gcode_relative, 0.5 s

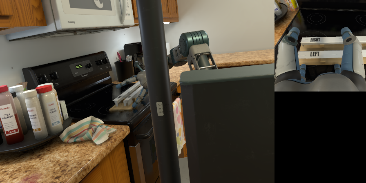R 619 426 997, 11 81 -57, 64 -50 -58, 160, tips 0 -93 158, 93 0 158, 0 93 158, -94 0 157. Base. Camera -545 89 1297, 94 24 -24, 21 -97 -14

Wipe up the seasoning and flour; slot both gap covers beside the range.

G91 G1 X7.9 Y57.5 Z-0.8 A0.0 B-0.1 C-8.2 S160.4
